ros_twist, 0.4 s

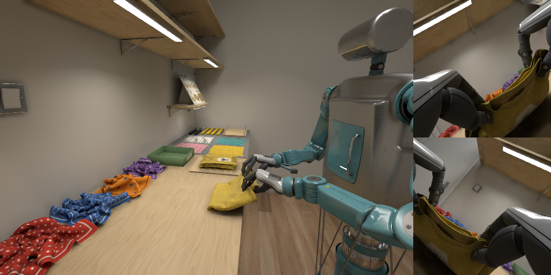R 463 -74 872, 66 26 -70, 70 12 71, 2, tips 14 36 125, 19 53 126, 4 54 126. L 469 57 871, 62 -34 -71, -68 21 -70, 2, tips 13 -36 125, 17 -53 126, 3 -53 126. Base. Camera 549 762 1220, 10 -97 -22, -99 -11 1

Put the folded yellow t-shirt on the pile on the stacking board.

right_twist: {linear: {x: 0.007, y: 0.001, z: 0.087}, angular: {x: 0.01, y: 0.60, z: 0.03}}
right_gripper: {position: 0.000}
right_thumb: {thumb_x: 0.000, thumb_y: 0.000, thumb_z: 0.000}
right_index: {index_x: 0.000, index_y: 0.000, index_z: 0.000}
right_middle: {middle_x: 0.000, middle_y: 0.000, middle_z: 0.000}
left_twist: {linear: {x: 0.001, y: 0.002, z: 0.089}, angular: {x: 0.03, y: 0.60, z: 0.04}}
left_gripper: {position: 0.000}
left_thumb: {thumb_x: 0.000, thumb_y: 0.000, thumb_z: 0.000}
left_index: {index_x: 0.000, index_y: 0.000, index_z: 0.000}
left_middle: {middle_x: 0.000, middle_y: 0.000, middle_z: 0.000}
cmd_vel: {linear: {x: 0.000, y: 0.000}, angular: {z: 0.000}}
